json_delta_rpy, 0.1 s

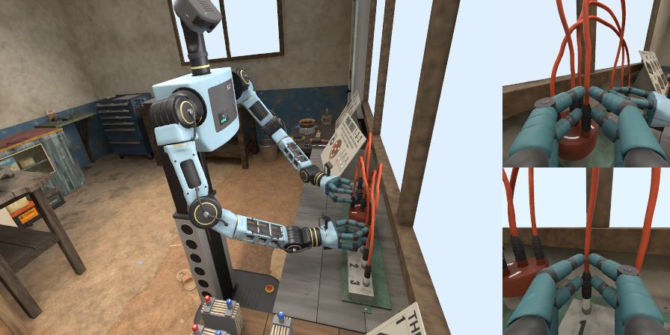R 560 -128 124, 95 30 3, 30 -95 0, 3, tips 18 -9 132, 19 10 132, -19 13 131, -19 -12 130. L 529 9 173, 74 -68 2, -68 -74 -1, 3, tips 18 10 132, 19 -9 132, -19 -12 131, -19 13 131. Base. Camera 485 -824 708, -32 84 -44, 95 31 -11

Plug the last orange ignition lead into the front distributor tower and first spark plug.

{"right": {"position": {"x": 0.7, "y": -0.5, "z": -0.6}, "grip": 0.00}, "left": {"position": {"x": 0.7, "y": -0.6, "z": -0.5}, "grip": 0.00}, "base": {"forward": -0.2, "left": 0.1, "turn_left": 0.1}}
